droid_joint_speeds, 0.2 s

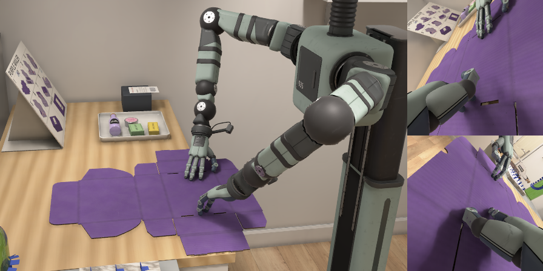R joints 105 42 18 117 -11 5 -105, 375 -161 782, 2 4 -100, 39 92 4, 50, tips 55 66 71, 27 123 78, 1 134 78, -17 123 79. L joints 100 51 35 125 1 23 -93, 388 136 809, 4 -6 -100, -65 76 -7, 4, tips 46 -75 60, 15 -86 105, 8 -96 104, -11 -84 102. Torso joints 743. Base. Camera 701 1270 1530, -21 -90 -39, -98 21 3

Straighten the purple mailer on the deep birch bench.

[-0.01, 0.00, 0.00, 0.00, -0.01, 0.00, -0.01, 0.38, 0.005, -0.004, 0.000, -0.034, 0.007, -0.013, 0.014, -0.020, 0.024, -0.003, 0.002, 0.006, -0.01, -0.01, 0.00, 0.00, -0.01, 0.01, 0.00, 0.99, 0.000, 0.000, 0.000, 0.021, -0.029, -0.007, 0.000, 0.000, 0.000, 0.000, 0.000, 0.000, 0.000, 0.000, 0.000, 0.00]
